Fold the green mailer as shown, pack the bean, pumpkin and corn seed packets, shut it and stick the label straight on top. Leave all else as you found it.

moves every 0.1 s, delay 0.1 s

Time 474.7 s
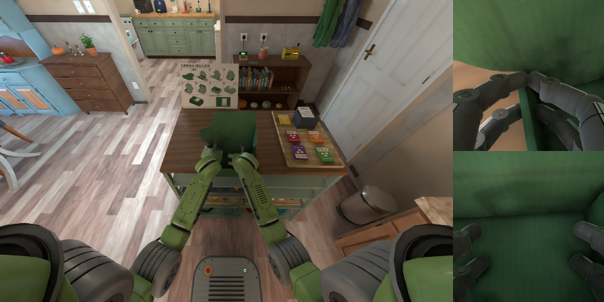C550 R515664372501573568600500499088t518448647i518552646m482552646r482449647e540632258 L479652376499558581594527482000t518505646i518493646m482490647r482513647e452624254 E500550

Rr500499500 L502508501i500503499
Rm500507500 L501511501
L501513501
L500514500
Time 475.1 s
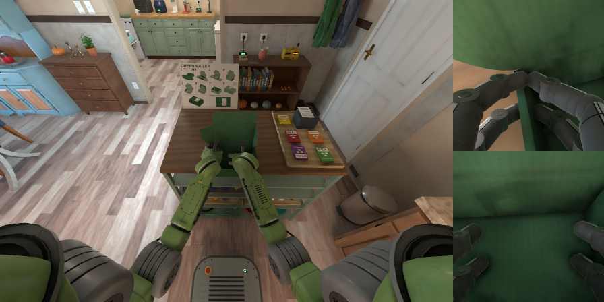C550 R515664372501573568600500498088t518448647i518552646m482552647r482448647e540632259 L479653377499557582594527482000t518505646i518493646m482489647r482512646e452624254 E500550

L500517501
Rm500506500 L499517501
hold
Rm500505500 L499516500t500498499
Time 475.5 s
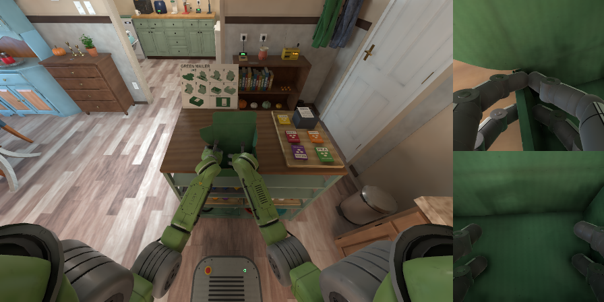C550 R515664373501573568600500499088t518448647i518552646m482553647r482447647e540632259 L479654377500556583594527482000t518505646i518493645m482489647r482511646e452625255 E500550

R503513499498500500500r500501500
hold
Rm500504500 L499512500499497495500
L498508499501494489500
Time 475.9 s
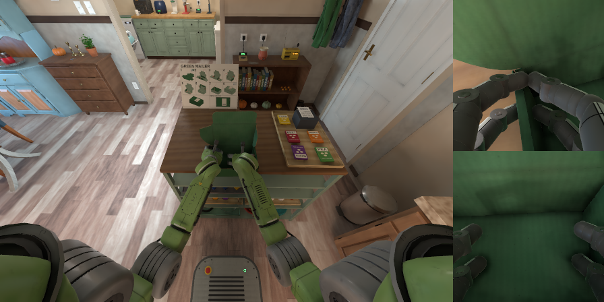C550 R515664372501573568600500498087t518448647i518552646m482553647r482447646e540632259 L479654377500555583595527482000t518505646i518493645m482488647r482511646e452625255 E500550

Rr500502500 L497504499503492485500m500510497
L497500499505492485500
Rm500504500 L498499499504494489500
L500499500
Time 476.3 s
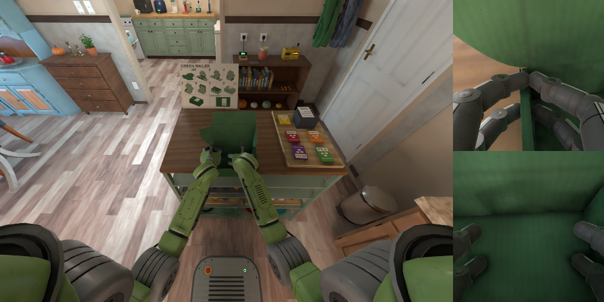C550 R515664372501573568600500498087t518448647i518552646m482553647r482447646e540632258 L478653376501550587599509493000t518506646i518493646m482489648r482511646e450626251 E500550

Rm500503500r500503501 Lt500498499
Rm500502500
Li500502499
Lt500504500i500497500m500503498r500500499
Rm500501500 L501499500t500517501i500483501m500489499r500513500
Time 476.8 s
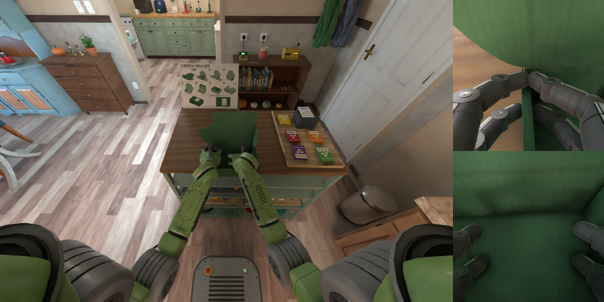C550 R515664372501574568600500498087t518448647i518552646m482554646r482447646e540632258 L478653376502550587600507494000t518506646i518493646m482489648r482511646e450627250 E500550

Lt500527501i500473501m500477499r500523501
Rm500501501 L501498500t500525500i500474501m500476499r500523501
L499486500499501500500r500515500
Rm500500501r500504501 L497470500499504500500m500492500
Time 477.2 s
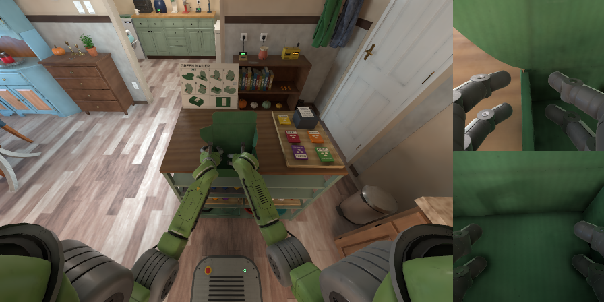C550 R515664372501574568600500499087t518448647i518552646m482553646r482447646e540632258 L478653376502550587600507494044t518530647i518471647m482472647r482529647e450626250 E500550

L497470499499512500500i500498500
L498483497499519499500
Rm500500501r500505502 L499494495499524499500
L500497495499527499500
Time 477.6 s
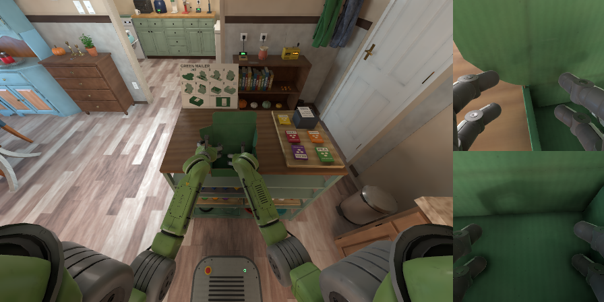C550 R515664372501574568600500499087t518448647i518552646m482553646r482447646e540632258 L477643375515551585598506480056t518536646i518464647m482464647r482536647e449623249 E500550

L501499496499528499500
Rm500499501r500505501 L501499497499528499500
L501500497499529499500
L501500496499529499500
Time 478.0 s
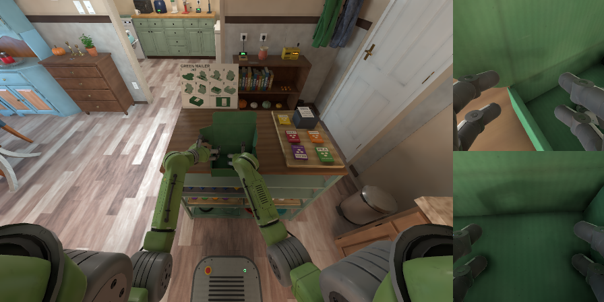C550 R515664372501574568600500499087t518448647i518552646m482553647r482447647e540632258 L478642373545551573583505445056t518536646i518464647m482464647r482536646e447623252 E500550

Rr500506500 L502500496499529498500
L502500497498528499500
Rm500498501 L502500497498528499500
L502500497498528499500
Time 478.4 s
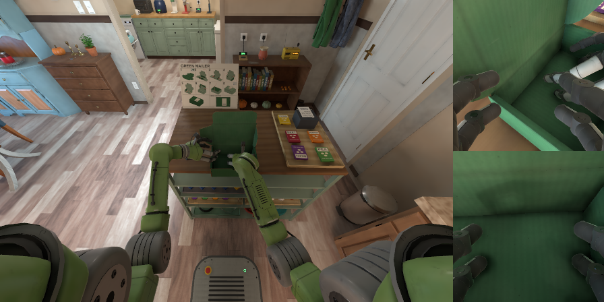C550 R515664372501574568600500499087t518448647i518552646m482553647r482447647e540632258 L480641370571551549556503417056t518536646i518464647m482464647r482536646e445621264 E500550

L502501497498529499500
Rm500497501 L503501497498528500500
L505504497499524500500
L508509498499518500500
